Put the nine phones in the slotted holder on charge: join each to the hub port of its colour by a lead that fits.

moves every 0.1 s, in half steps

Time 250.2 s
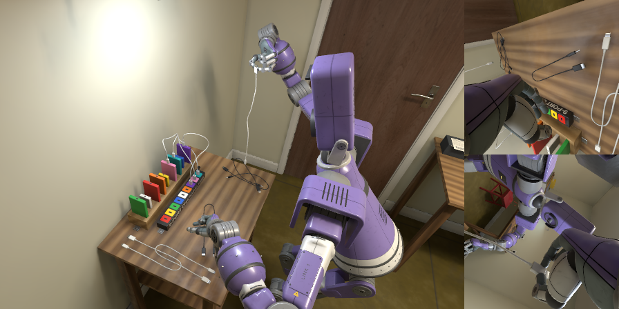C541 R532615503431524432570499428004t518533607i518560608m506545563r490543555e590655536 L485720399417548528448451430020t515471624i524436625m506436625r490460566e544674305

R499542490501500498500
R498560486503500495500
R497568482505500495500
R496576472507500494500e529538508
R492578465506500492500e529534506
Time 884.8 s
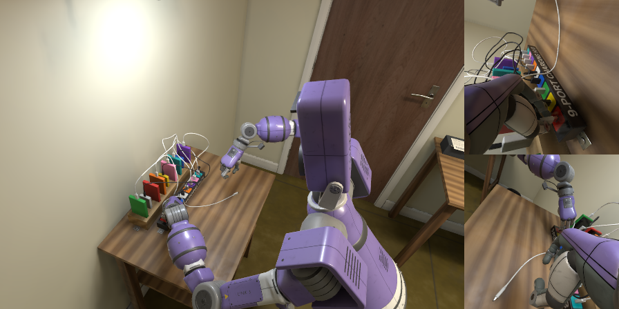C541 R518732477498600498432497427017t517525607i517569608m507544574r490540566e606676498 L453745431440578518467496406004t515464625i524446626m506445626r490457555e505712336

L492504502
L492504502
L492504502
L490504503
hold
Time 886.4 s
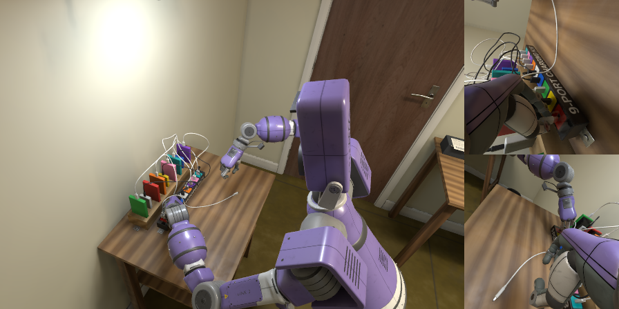C541 R518732477498600498432497427017t517525607i517569608m507544574r490540566e606676498 L452745431436574519465494406003t515464625i525447626m507446626r490457556e505713335

L511508495508500523500
L512508497508500523500
L510508497508500521500
L505508496506500515500
L501508498502500506500
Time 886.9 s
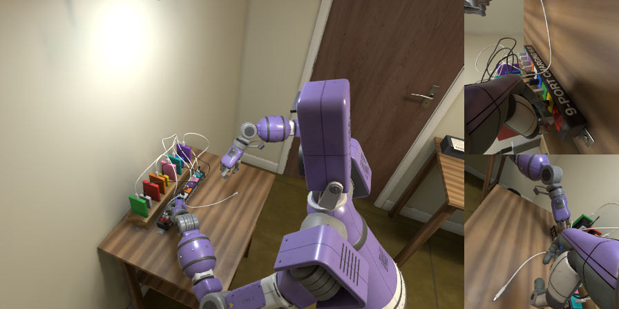C541 R518732477498600498432497427017t517525607i517569608m507544574r490540566e606676498 L454746431424560524466494406003t514464625i525447626m506446625r490457556e511718330

L499506498
hold
hold
hold
hold
L499490496
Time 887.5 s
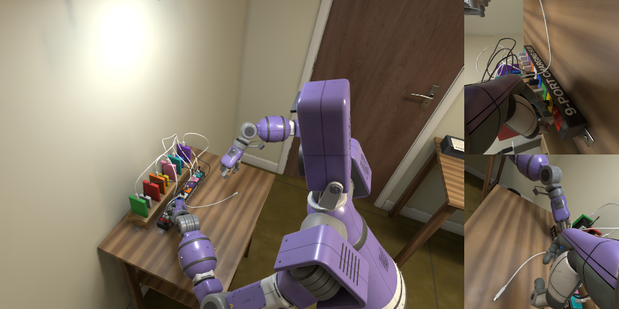C541 R518732477498600498432497427017t517525607i517569608m507544574r490540566e606676498 L454746431424560524466494406003t514464625i525447626m506446625r490457556e511718330

L502474493499500502500
L511460489496504509500
R498498499 L525460485492508517500
R488496487502494499500 L536460481488514524500
R475492470505488496500 L542464480485516529500
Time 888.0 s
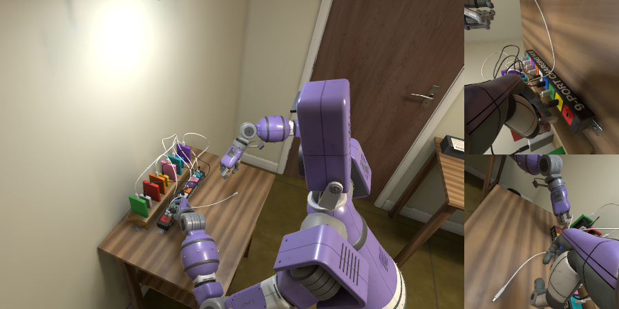C541 R517731476498600498433497426017t517525607i517569608m507544574r490540566e605676498 L458737428419553525462486408003t514464625i525447626m506446626r490457556e510717326

R457488450511480495500 L541474484484520533500
R445484437513476494500 L533490491483520536500
R435480425515470494500 L529496494482520538500
R432480419516468491500 L528498496482520538500
R428478414518468491500e374500465 L526500497482520538500
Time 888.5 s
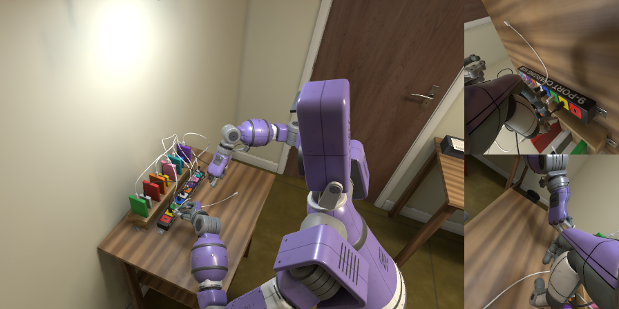C541 R503727460503600509451509413017t517525607i517569608m507544574r490540566e582681494 L467733425411530534456459420003t514464625i525447626m506446626r490457556e510716320

R426476413519466493500e371490455 L526500497482522538500e504500484
R429478416517466493500e377486445 L526500495482522538500
R428478414517466493500e380482434 L527502494482522538500
R432478419517470493500 L526500495482520538500
R440480427515472494500 L524498495482520538500
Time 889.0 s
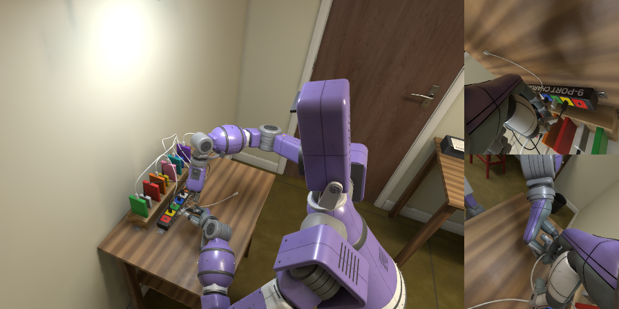C541 R485721439504597526479526406017t517525607i517569608m507544574r490540566e551677479 L474732425412506548461432437003t514464625i525447626m506446626r490457556e511716316

R455486444511478495500 L524498495482520538500
R466490460508484498500 L524498497484522538500
R481496478506492498500 L524498497484522538500
L524498495482520538500
L524498495482520538500
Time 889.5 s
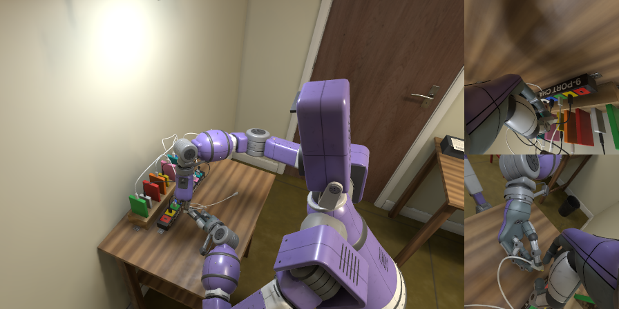C541 R477719430504594533492533406017t517525607i517569608m507544574r490540566e540674468 L480731425424486564478413455003t514464625i525447626m506446626r490457556e510714312

L522500496483520534500
L518498497485516529500
L514498498490512524500
hold
L502500499497502505500
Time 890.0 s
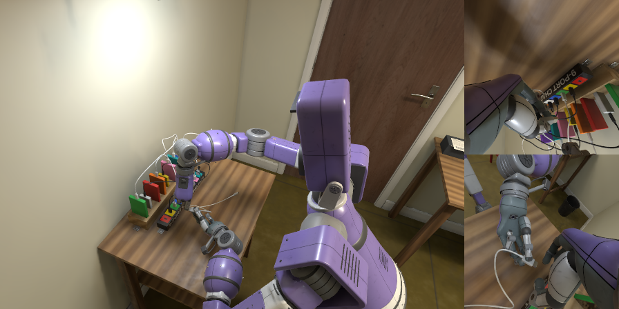C541 R478719430504594533491533406017t517525607i517569608m507544574r490540566e540674469 L485730424437478574494406467003t514464625i525447626m506446626r490457556e509712310

hold
L500500500
hold
hold
hold
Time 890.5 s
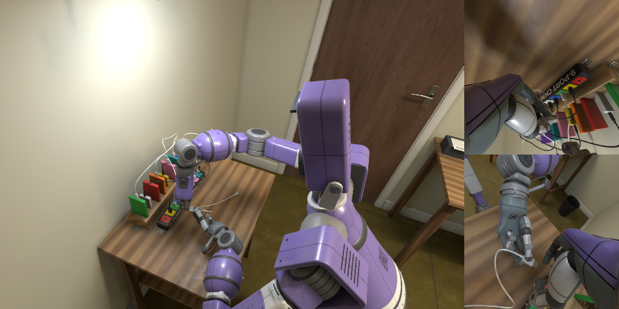C541 R478719430504594533491533406017t517525607i517569608m507544574r490540566e540674469 L485730424437478574495406468003t514464625i525447626m506446626r490457556e509712310

hold
hold
hold
hold
hold
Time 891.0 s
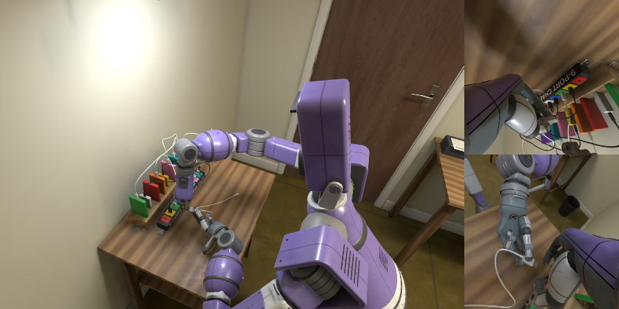C541 R478719430504594533491533406017t517525607i517569608m507544574r490540566e540674469 L485730424437478574495406468003t514464625i525447626m506446626r490457556e509712310

hold
hold
hold
hold
hold
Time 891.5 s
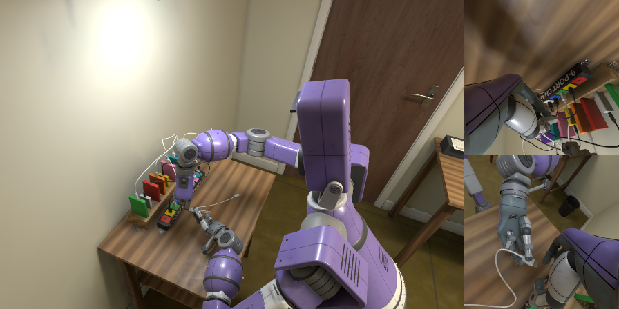C541 R478719430504594533491533406017t517525607i517569608m507544574r490540566e540674469 L485730424437478574495406468003t514464625i525447626m506446626r490457556e509712310

hold
R501518489496496501500
R502536479494494502500
R506548476494496502500
R509544481494496502500
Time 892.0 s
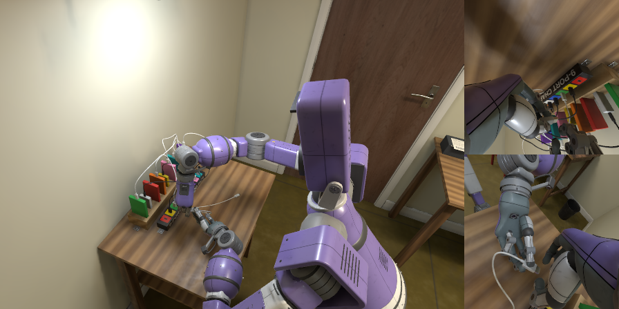C541 R478726426502595530494530405017t517525607i517569608m507544574r490540566e540678468 L485730424437478574495406468003t514464625i525447626m506446626r490457556e509712310

R512536492
R513528501t500503500i500497500
R507514502t500505500i500495500
Ri500495500
R500500500i501495500
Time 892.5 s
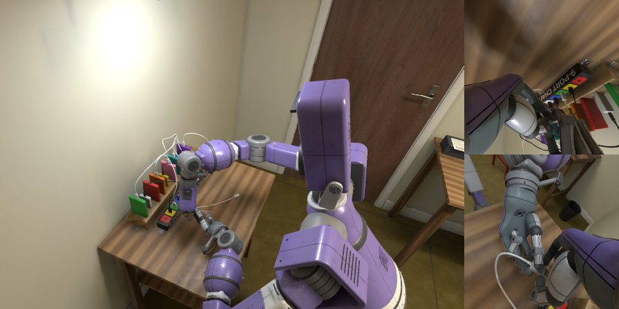C541 R480731426501596528495528404010t518529607i518564608m507544574r490540566e542682469 L485730424437478574495406468003t514464625i525447626m506446626r490457556e509712310

Rt500502500i501495500
Ri501495500
Rt500503500i500500499 Lt501482494
Rt500503499i500501499
R501500502t500504499
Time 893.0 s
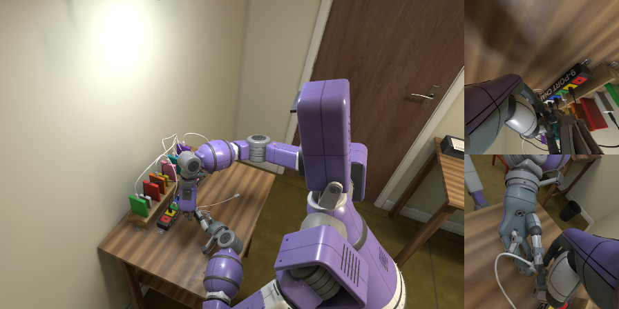C541 R480731426501596528495529404006t517533607i518562608m507544574r490540566e542682469 L485730424437478574495406468003t514464625i525447626m506445626r490457556e509712310

Rt500500499i500498499
Rt501504498i501492497m500500498r500500498
Rt501508496i502488495m500500497r500500497
Rt501510495i502488494m500500497
Rt501511495i502488494m500500497r500500497
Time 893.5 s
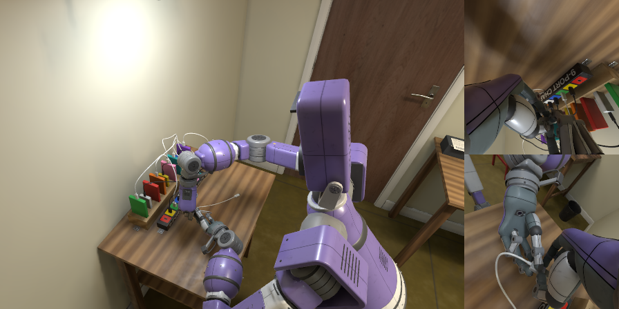C541 R480731426501596528495528404004t518533606i518560608m507544571r490540563e542682469 L485730424437478574495406468003t514464625i525447626m506445626r490457556e508712310

Rm500500497r500500497
Rm500500497
Rt501511494m500500497r500500497
Lt501487496i498507498m499507497
Ri503487493m500500497r500501497 Lt500496499i499502499m500502499
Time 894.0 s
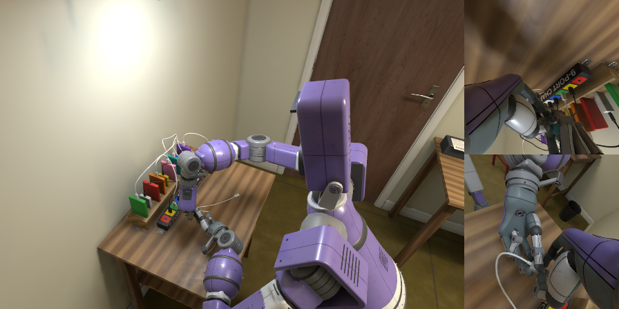C541 R480731426501596528495528404004t518534606i518561608m507544566r490540558e542682469 L485730424437478574495406468003t514464625i525447626m506445626r490457556e509712310

Lt500501500i500499500m500499500
Lt500501500m500499500
Rm500501498r500501499 Lt500502500i500498500m500498500
Lt501502500i500498500m500498500
Lt501505499i500492499m500494499r500501501
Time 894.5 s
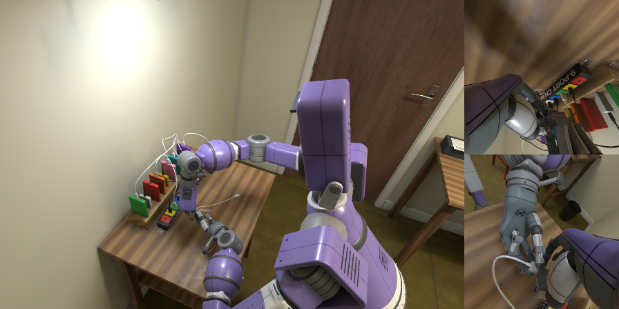C541 R480731426501596529495529404004t518534606i521560608m507545563r490542556e542682469 L485730424437478574495406468009t514467625i525444626m506442626r490457556e509712310

Rr499501499 Li500491499m500493499r500501505
Lt501503500i499493500r500502506
Lt501501500i499497500r500502506
Lr500501505
Lt500499500
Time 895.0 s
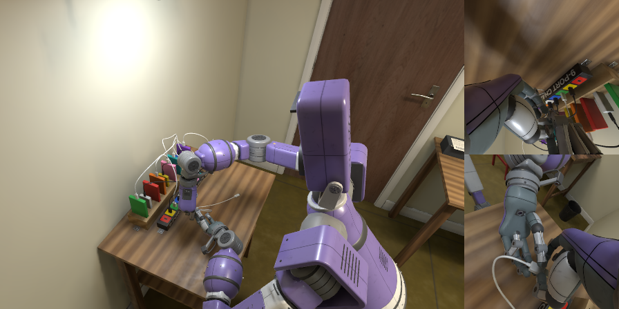C541 R480731426501596528495528404004t518534606i521560608m507545563r489543555e542682469 L485730424437478574495406468020t515471624i524436625m506436625r490460564e509712310

Lr500500502
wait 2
L500500500499504502500
Rt502511495 L500500500496506507500
L500500500494506510500
L500498500493506510500
